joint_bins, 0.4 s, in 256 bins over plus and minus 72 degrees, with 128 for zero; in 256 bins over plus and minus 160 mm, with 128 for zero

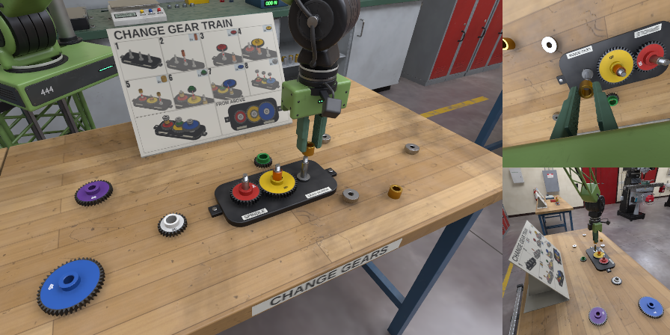R joints 0 48 92 0 39 39, 934 2 942, 0 0 -100, -63 -78 0, 23. Torso joints 707. Base. Camera 1079 -484 1279, -39 69 -61, 87 48 -2

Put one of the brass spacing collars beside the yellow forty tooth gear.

128 128 129 128 128 128 1 128 128 128 128
